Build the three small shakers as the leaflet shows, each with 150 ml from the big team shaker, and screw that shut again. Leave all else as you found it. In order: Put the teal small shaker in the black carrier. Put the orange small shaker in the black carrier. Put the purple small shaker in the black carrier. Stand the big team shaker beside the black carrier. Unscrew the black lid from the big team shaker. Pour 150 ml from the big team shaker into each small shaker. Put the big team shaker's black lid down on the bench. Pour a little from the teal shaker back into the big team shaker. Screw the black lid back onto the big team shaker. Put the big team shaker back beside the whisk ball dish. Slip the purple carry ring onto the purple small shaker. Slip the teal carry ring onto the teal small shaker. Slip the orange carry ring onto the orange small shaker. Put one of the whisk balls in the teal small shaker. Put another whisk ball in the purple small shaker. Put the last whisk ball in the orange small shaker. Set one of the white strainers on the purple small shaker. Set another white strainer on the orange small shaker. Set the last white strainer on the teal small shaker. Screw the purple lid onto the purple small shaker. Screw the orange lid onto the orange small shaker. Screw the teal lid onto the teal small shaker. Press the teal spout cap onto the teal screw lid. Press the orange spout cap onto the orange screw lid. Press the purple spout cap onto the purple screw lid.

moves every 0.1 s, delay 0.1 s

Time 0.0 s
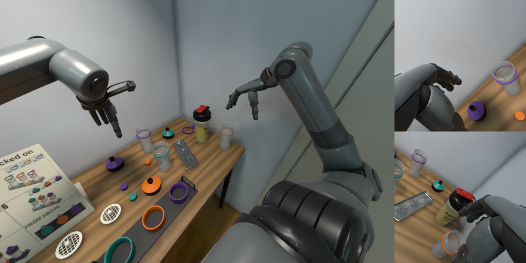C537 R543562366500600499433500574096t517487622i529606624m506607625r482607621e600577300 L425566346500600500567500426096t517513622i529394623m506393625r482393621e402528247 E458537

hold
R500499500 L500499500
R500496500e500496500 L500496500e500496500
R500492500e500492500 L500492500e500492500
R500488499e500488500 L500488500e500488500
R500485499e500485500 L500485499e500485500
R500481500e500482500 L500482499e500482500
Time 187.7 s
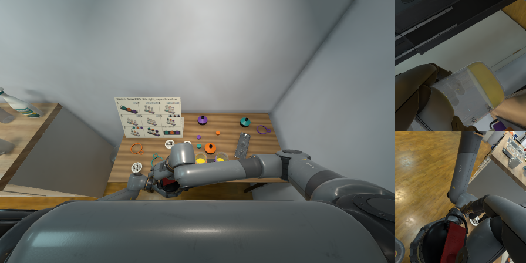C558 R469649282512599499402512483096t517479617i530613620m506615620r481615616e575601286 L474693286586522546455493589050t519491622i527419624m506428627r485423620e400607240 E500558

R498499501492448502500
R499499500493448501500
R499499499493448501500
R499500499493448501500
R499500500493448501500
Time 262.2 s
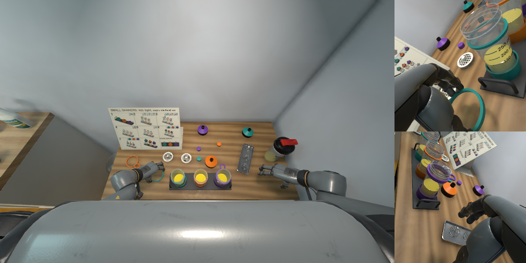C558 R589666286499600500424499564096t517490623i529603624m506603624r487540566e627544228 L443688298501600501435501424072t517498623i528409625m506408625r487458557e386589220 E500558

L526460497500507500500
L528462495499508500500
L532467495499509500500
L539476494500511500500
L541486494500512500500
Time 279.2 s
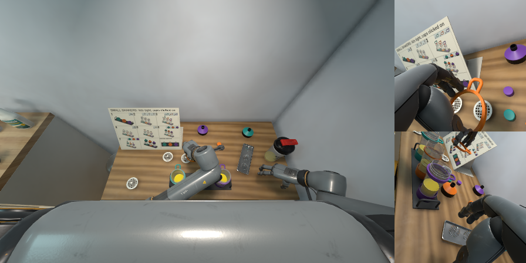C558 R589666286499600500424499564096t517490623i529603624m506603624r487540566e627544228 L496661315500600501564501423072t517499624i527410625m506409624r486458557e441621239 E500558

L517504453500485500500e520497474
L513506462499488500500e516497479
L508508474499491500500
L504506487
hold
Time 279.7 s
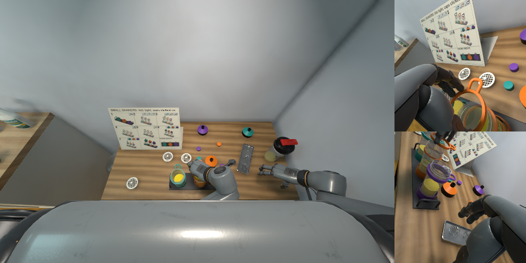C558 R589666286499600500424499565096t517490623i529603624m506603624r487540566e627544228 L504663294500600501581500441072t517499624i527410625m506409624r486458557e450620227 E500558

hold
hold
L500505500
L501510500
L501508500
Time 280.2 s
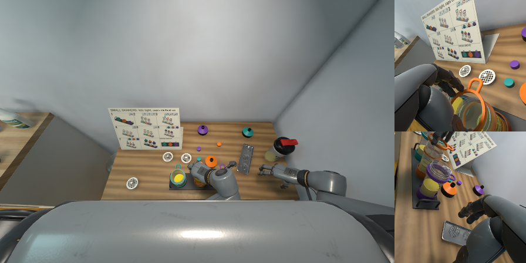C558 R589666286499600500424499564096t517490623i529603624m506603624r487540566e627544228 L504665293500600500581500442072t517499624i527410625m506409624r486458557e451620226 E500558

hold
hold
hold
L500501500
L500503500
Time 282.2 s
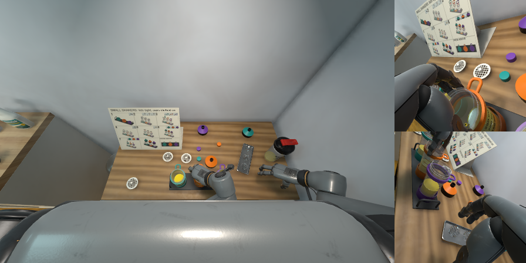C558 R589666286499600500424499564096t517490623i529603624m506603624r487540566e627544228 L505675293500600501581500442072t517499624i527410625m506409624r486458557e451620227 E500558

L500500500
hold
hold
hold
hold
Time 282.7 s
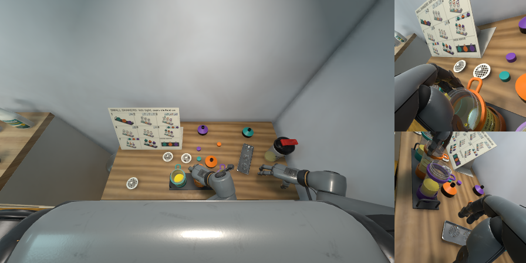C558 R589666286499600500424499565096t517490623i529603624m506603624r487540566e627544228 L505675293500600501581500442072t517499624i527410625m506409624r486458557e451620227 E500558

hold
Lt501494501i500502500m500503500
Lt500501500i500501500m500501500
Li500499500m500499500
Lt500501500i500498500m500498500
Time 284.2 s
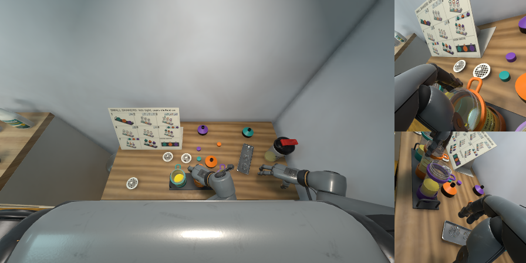C558 R589666286499600500424499564096t517490623i529603624m506603624r487540566e627544228 L505675293500600500581500442095t517510623i528401626m506397624r487460566e451620227 E500558

hold
hold
L500496500
L500490500
L500483499
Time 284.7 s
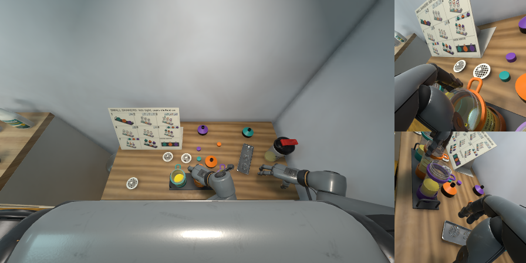C558 R589666286499600500424499564096t517490623i529603624m506603624r487540566e627544228 L505674293500600500581500442094t517510623i528401626m506397624r487460567e451620227 E500558

L499477499
L499480500
L500490500
hold
hold
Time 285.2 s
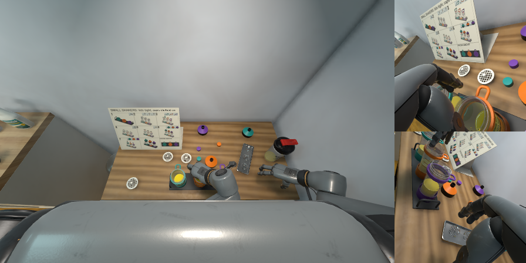C558 R589666286499600500424499564096t517490623i529603624m506603624r487540566e627544228 L505665293500600501581500442094t517510623i528401626m506397624r487460567e452620226 E500558

hold
R495506509500503500500t500510501i499493500m500494500 L488496507500504500500
R489514520500505500500t500515501i499487500m500488500 L475491515500509500500
R484520529500507500500t499514500i499487500m500487500 L465488520500513500500
R483524533500509500500t499511500i499488500m500488500 L459487523500516500500e454499506
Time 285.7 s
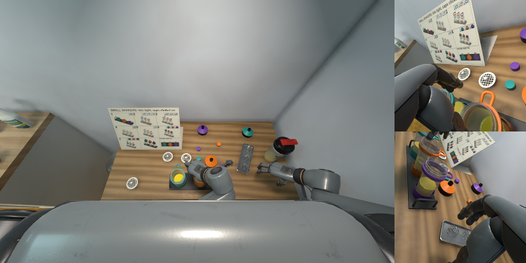C558 R587669290499600500426499567081t517499624i528595625m506597624r487540566e627549229 L499664297500600500577500437094t517510623i528401626m506397624r487460567e446620227 E500558

R482527533500509500500t500506500i499494500m500495500 L456487522500517500500e449495505
R482528532500508500500t500504500i500496500m500495500 L455488519500518500500e448490502
R483529531501508500500t500505500i500499500m500499500 L455490515500518500500e448485498
R484529528501508500500t500508500i500498500m500498500r500500498 L455491513500517500500e448480495
R488525521500506500500t501500500i500499500r500500501 L454492510500517500500e448474493
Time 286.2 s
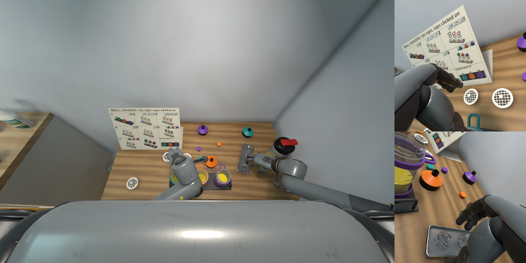C558 R578684308499600500438499578058t517510623i527584625m506586624r487540566e623574234 L476657307500600500553500415094t517510623i528401626m506397624r487460567e419616228 E500558

R493519513500504499500t500497500m500498500r500500501 L453493508500517500500e448468491
R497511506 L453495505500517500500e449461489
R499503502 L454496502501517500500e451454489
L454497499501517500500
L453498497500517500500
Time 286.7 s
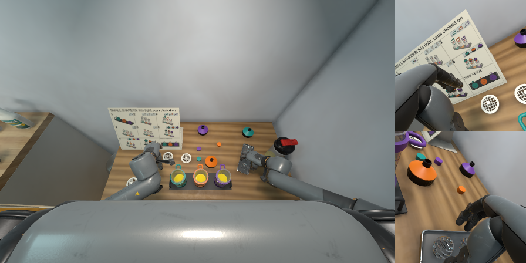C558 R574693314500600500443500582057t517510624i527583625m506584624r487540567e618585236 L451654311500600500522500402094t517510623i528401626m506397624r487460567e391597223 E500558

L452500494500517500500
L452502492500517500500
L452503489500518500500
L454504487500517500500
L463504488500514500500
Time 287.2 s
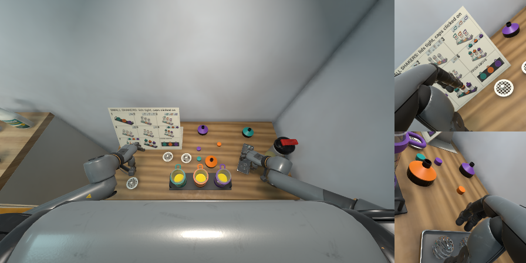C558 R574692314500600500443500582057t517510624i527583625m506584624r487540567e618585236 L424654307500600500489500401094t517510623i528401626m506397624r487460567e375563218 E500558

L474503491500510500500
L487501495
R500500500 L496500498500501500500
L500500500
hold
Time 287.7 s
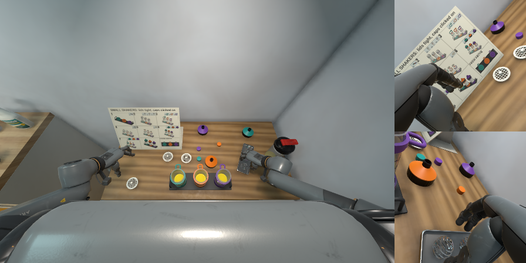C558 R574692314500600500443500582057t517510624i527583625m506584624r487540567e618585236 L412655303500600500473500404094t517510623i528401626m506397624r487460567e374552217 E500558

R500502500
R499512501
R498521502
R499521501
R500517500
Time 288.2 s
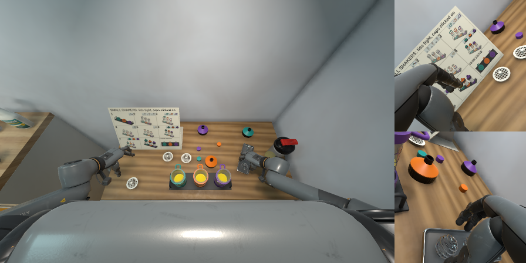C558 R574697315499600500443499582057t517510624i527583625m506584624r487540567e616588238 L412655303500600500473500404094t517510623i528401626m506397624r487460567e374552218 E500558

R500512500
R500508500
R500506499
R500506500
hold
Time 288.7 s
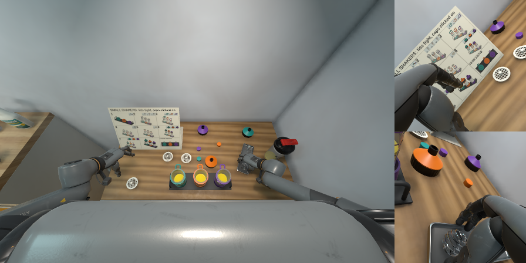C558 R574704315500600500443500582057t517510624i527583625m506584624r487540567e613593239 L412655303500600500473500404094t517510623i528401626m506397624r487460567e374552217 E500558

Rt500501500
hold
hold
R501502499
R501501499t500502500
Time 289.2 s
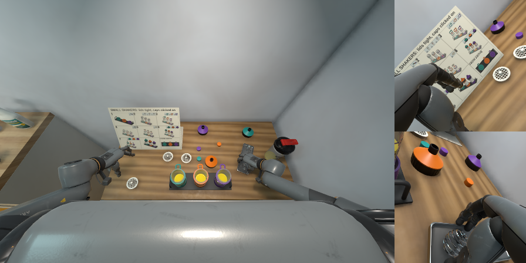C558 R574704315500600500443500582058t517509623i527583625m506584624r487540567e613593239 L412655303500600500473500404094t517510623i528401626m506397624r487460567e374552218 E500558

hold
hold
Rt500506500i499494500m500495500
Rt500512500i499489500m500489500
Rt500512500i500499500m500488500
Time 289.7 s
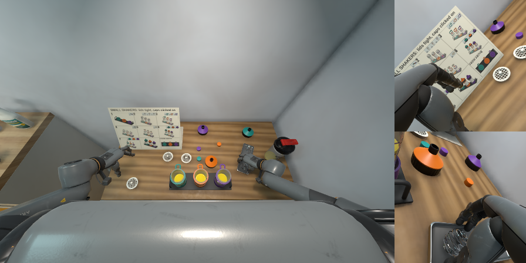C558 R574704315500600500443500582056t517510623i527583625m506583624r487540567e613593239 L412655303500600500473500404094t517510623i528401626m506397624r487460567e374552218 E500558

R500500500t500511500i500504500m500488500
Rt500509500m500490500
Rt500498500i500498500m500500499
Rt500500499i500495500m500500499r500500498
Rr500500497
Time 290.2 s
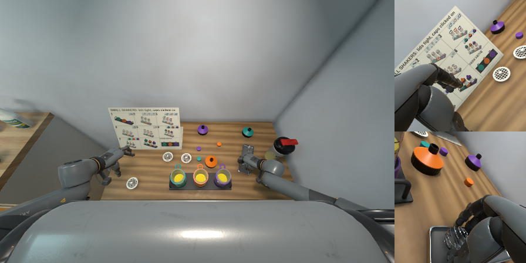C558 R574704315500600500443500582038t517522624i527582625m506570625r487540567e613593239 L412655303500600500473500404094t517510623i528401626m506397624r487460567e374552217 E500558

Rt500504500i500496500m500497500
Rt500503500r500500497
hold
Rt500504499i500498500m500497499r500501498
hold
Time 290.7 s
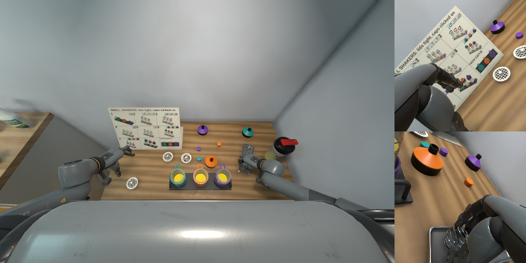C558 R574704315500600500443499582035t517522624i526576625m506571625r487541563e613593239 L412655303500600500473500404094t517510623i528401626m506397624r487460567e374552217 E500558

R499493499
R497480499r500500499
R490469498500499500500
R478463495500497500500
R470462493500496500500
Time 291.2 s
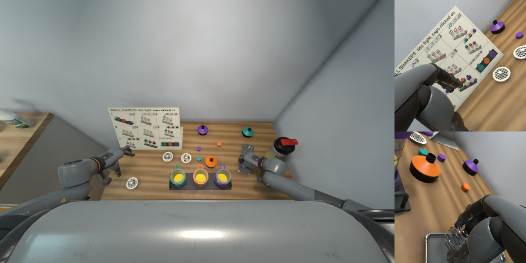C558 R571696314500600500442499582034t517522623i526576625m506570625r487541561e616589236 L412655303500600500473500404094t517510623i528401626m506397624r487460567e374552217 E500558

R467464493500496500500 L499500500
R466465493500496500500
R465465493500495501500
R466465493500495501500
R465465493500496500500
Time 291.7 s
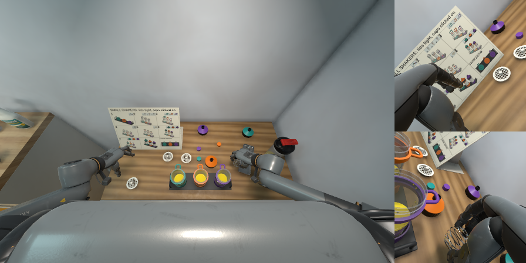C558 R554676310499600501436499577034t517522623i526576625m506570625r487541561e619583233 L412655303500600500473500404094t517510623i528401626m506397624r487460567e374552217 E500558

R463469492500496500500
R459476491499495500500
R455484490499494500500
R452491490500494500500
R451495490500494501500
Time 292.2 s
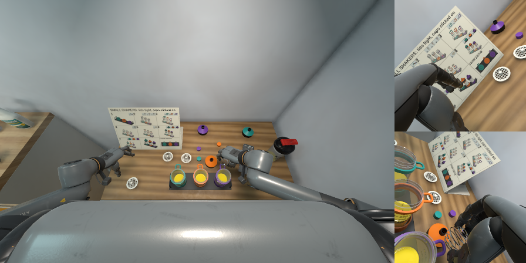C558 R532661306500600500429500571034t517522623i526576625m506570625r487541561e617586237 L412655303500600500473500404094t517510623i528401626m506397624r487460567e374552218 E500558

R451495490500494501500
R452496489500493500500
R451496489500493500500
R451496490500494500500
R451496490500494501500
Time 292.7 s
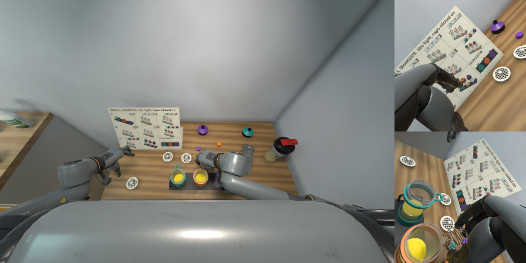C558 R505659300500600500421500561034t517522623i526576625m506570625r487541561e604603243 L412655303500600500473500404094t517510623i528401626m506397624r487460567e374552218 E500558

R452497489500494501500e467519517
R452497489500494500500
R457499491500495500500
R467502493500496501500
R481503495500497501500
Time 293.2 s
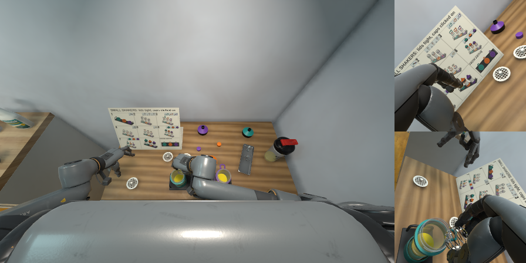C558 R480658294500600500415500552034t517522623i526576625m506570625r487541561e585614251 L412655303500600500473500404094t517510623i528401626m506397624r487460567e374552217 E500558

R493502497
Rt499503500m500497499
hold
hold
hold
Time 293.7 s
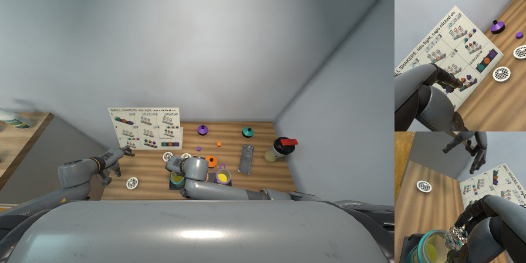C558 R474659293499600500413499550034t516522624i526575625m506570624r487541561e581615253 L412655303500600500473500404094t517510623i528401626m506397624r487460567e374552217 E500558

R497509499
R496518498
R497517498
R499511499
R500505500
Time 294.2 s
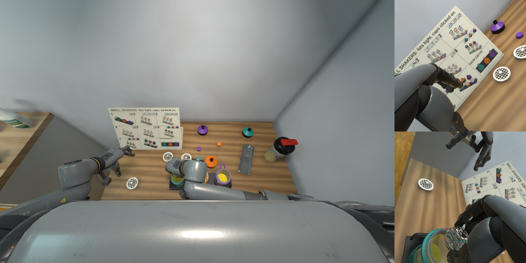C558 R473664292499600500413499550034t516522624i526575625m506570624r487541561e580616251 L412655303500600500473500404094t517510623i528401626m506397624r487460567e374552217 E500558

hold
hold
Rm500498500
Rt500501500m500499500
Rt500499500i500501500m500501500
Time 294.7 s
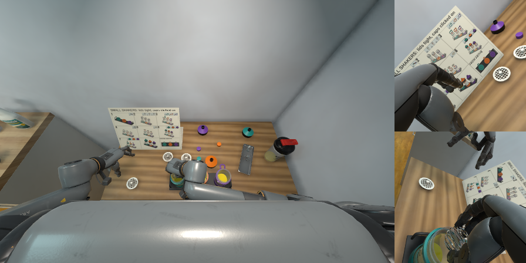C558 R473666292499600500413499550034t516522624i526575625m506570625r487541561e579616251 L412655303500600500473500404094t517510623i528401626m506397624r487460567e374552217 E500558

Rt500498500i500502500
Rt500498500i500503500m500502500
Rt500497500i500503500m500503500
Rt500493500i501507500m500509500r500499502
Rt501492500m500510500r500499504
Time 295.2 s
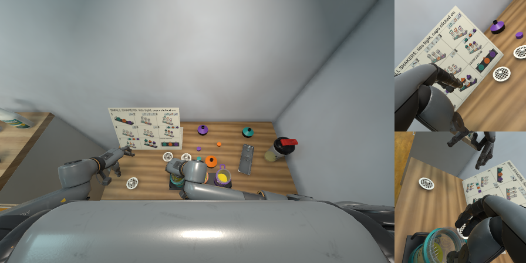C558 R473666292499600500413499550041t516519624i526579625m506573625r487541561e579616251 L412655303500600500473500404094t517510623i528401626m506397624r487460567e374552217 E500558

Ri500503500r500499504
Rr500500503
Ri500499500r500500502
hold
hold
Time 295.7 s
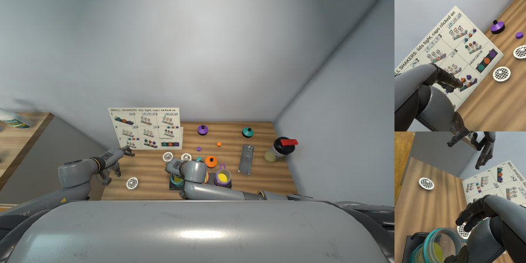C558 R473666292499600500413499550055t517512624i527583625m506582625r487540566e579616251 L412655303500600500473500404094t517510623i528401626m506397624r487460567e374552217 E500558

hold
hold
hold
hold
hold
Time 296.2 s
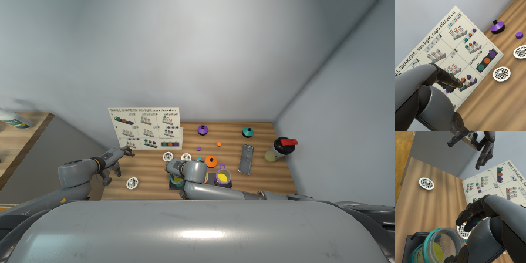C558 R473666292499600500413499550055t517511624i527582625m506582625r487540566e579616251 L412655303500600500473500404094t517510623i528401626m506397624r487460567e374552217 E500558

R500499500
R500494500
R501490500
R501493500
hold
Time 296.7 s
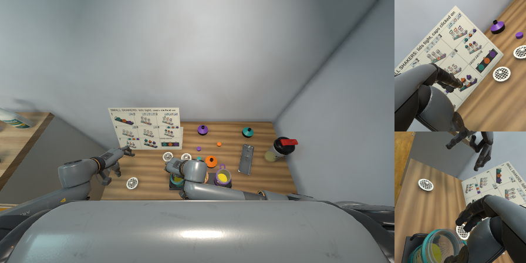C558 R473663292499600500413499550055t517511624i527582625m506582625r487540566e580616251 L412655303500600500473500404094t517510623i528401626m506397624r487460567e374552217 E500558

hold
R510500504500505500500t500499500i500501500m500501500
R521501509500511500500
R531502514500515500500
R535502516500517500500
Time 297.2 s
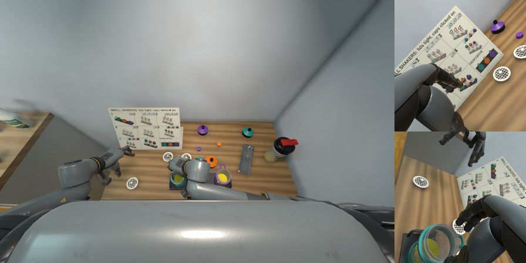C558 R478663294499600500418499557056t517511624i527583625m506583625r487540566e582616248 L412655303500600500473500404094t517510623i528401626m506397624r487460567e374552217 E500558

R537503517500519500500
R537503517500519499500e512495481
R537503517500518499500
R537504517500518500500
R537505516500519500500
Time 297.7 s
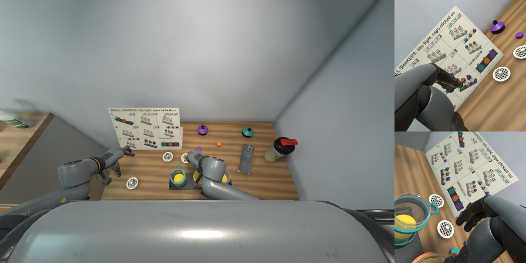C558 R498664304499600500442499581056t517511624i527583625m506583625r487540566e589613238 L412655303500600500473500404094t517510623i528401626m506397624r487460567e374552217 E500558

R537505517500519499500
R537506517500518499500
R537507517501518500500
R537507517501519500500e501498490
R536507517500519499500
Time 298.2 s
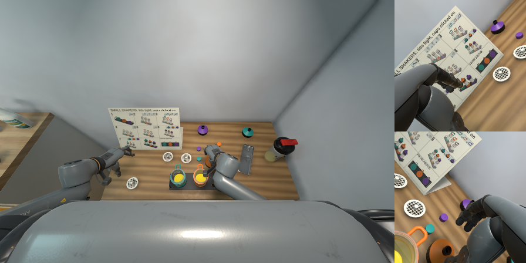C558 R518667313499600500474499596056t517511624i527583625m506583625r487540566e591611228 L412655303500600500473500404094t517510623i528401626m506397624r487460567e374552217 E500558

R537507517500518499500
R536507516500518500500
R537510516500519500500
R537512517500519499500
R536513517500519499500
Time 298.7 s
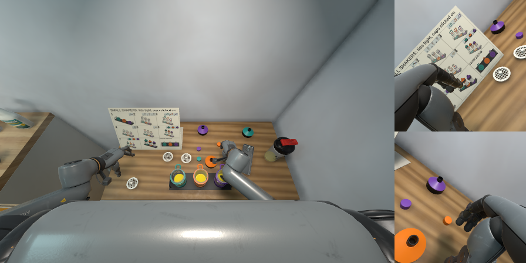C558 R538672323499600500509500600056t517511624i527583625m506583625r487540566e589612225 L412655303500600500473500404094t517510623i528401626m506397624r487460567e374552217 E500558

R536513517500518499500e494504506
R536513517500518500500e495504508
R537514517500519500500e493505510
R537514517500519499500
R537513517501518499500
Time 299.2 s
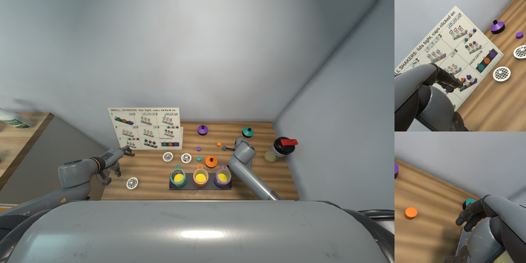C558 R558679332499600500543501590056t517511624i527583625m506583625r487540566e585614229 L412655303500600500473500404094t517510623i528401626m506397624r487460567e374552217 E500558

R536513517501518500500
R536514517500518500500
R536514516500518499500
R535514516500518499500
R527515513500514500500
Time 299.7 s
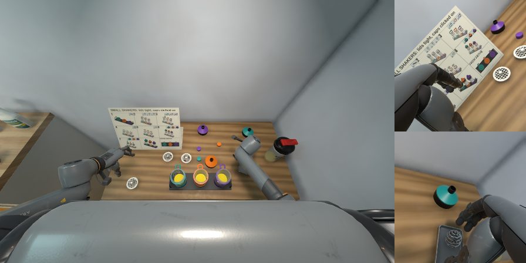C558 R579687342499600500572500570056t517511624i527583625m506583625r487540566e580617238 L412655303500600500473500404094t517510623i528401626m506397624r487460567e374552217 E500558

R519515509500510500500
R510509504
hold
hold
hold
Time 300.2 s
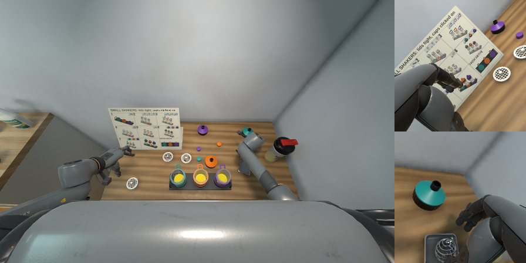C558 R588693346499600500582501557056t517511624i527583625m506583625r487540566e578617245 L412655303500600500473500404094t517510623i528401626m506397624r487460567e374552217 E500558

R501512499e501499504
R502523499500501500500e499499508
R502522500
R500517500
R500512499
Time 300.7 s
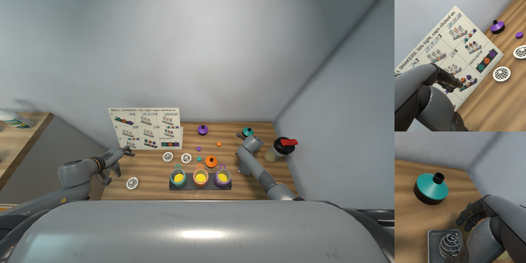C558 R588700346499600500582501557056t517511624i527583625m506583625r487540566e577617248 L412655303500600500473500404094t517510623i528401626m506397624r487460567e374552217 E500558

R500507500
R500506500
R500506500
hold
hold
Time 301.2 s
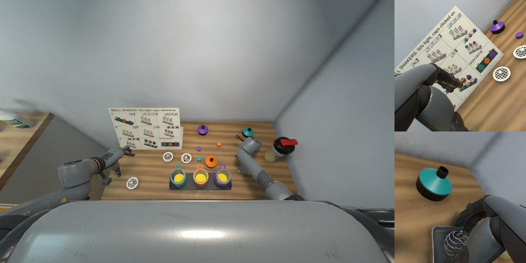C558 R589704346500600501582500557056t517511624i527583625m506583624r487540566e576617250 L412655303500600500473500404094t517510623i528401626m506397624r487460567e374552218 E500558

Rm500501501
hold
hold
R500503499m500502501
R500502499
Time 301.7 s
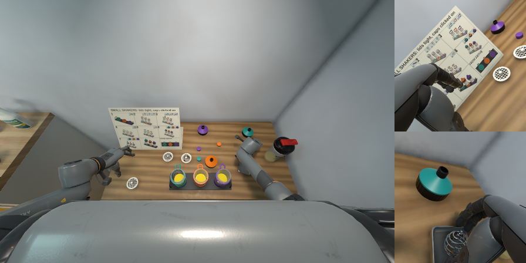C558 R589704346500600501582499557056t517511624i527583625m506583624r487540566e576617251 L412655303500600500473500404094t517510623i528401626m506397624r487460567e374552218 E500558

hold
hold
R500502499t500505500i500495500m500495501
Rt500511500i499489500m500489501
Rt500512500i499488500m500488500
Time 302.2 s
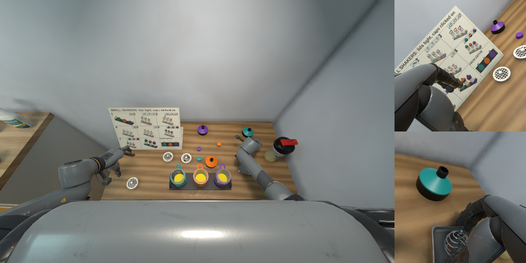C558 R588704346500600501582500557055t517511624i527582625m506583624r487540566e576617250 L412655303500600500473500404094t517510623i528401626m506397624r487460567e374552218 E500558

Rt500511500i499488500m500488500
Rt500510500i500501500m500492500
Rt500501499i500499499m500498499
Rt500501499r500500498
Rr500500497
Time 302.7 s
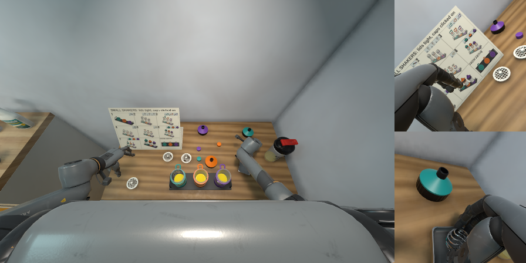C558 R588704346500600501582500557036t517521624i526574625m506573626r487540566e576617250 L412655303500600500473500404094t517510623i528401626m506397624r487460567e374552218 E500558

Rt500504499i500497500m500496499
Rr500500497
hold
R499495498499499500500
R498482496
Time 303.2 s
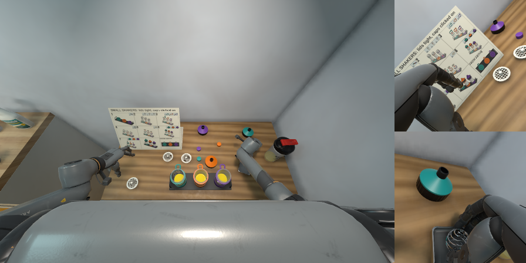C558 R588704346500600501582500557036t517520623i526573625m506572625r487540562e576617250 L412655303500600500473500404094t517510623i528401626m506397624r487460567e374552218 E500558

R492470491500497500500
R482466481500493500500
R474467473500490500500
R470472470500488500500e510496463
R468475469499488500500e510494466
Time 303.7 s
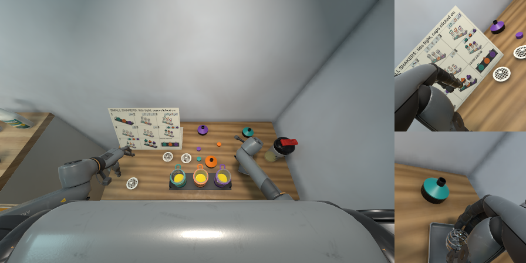C558 R581689338500600501576500565036t517520623i526572625m506572625r487540562e579617236 L412655303500600500473500404094t517510623i528401626m506397624r487460567e374552217 E500558

R467476468499488500500e507492467
R467477469500488500500e505491468
R467477468500488500500e506490470
R467476468499487500500
R467476468499487500500
